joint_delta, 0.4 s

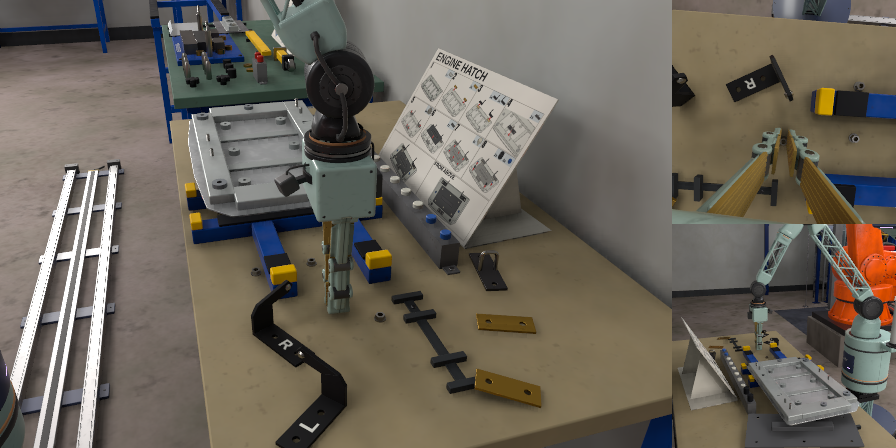R joints 11 34 118 0 28 -8, 676 -130 25, 0 0 -100, 7 100 0, 12. Torso joints 22. Camera 468 -842 558, 24 84 -48, 96 -28 0

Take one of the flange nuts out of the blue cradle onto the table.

R500500501500498499515
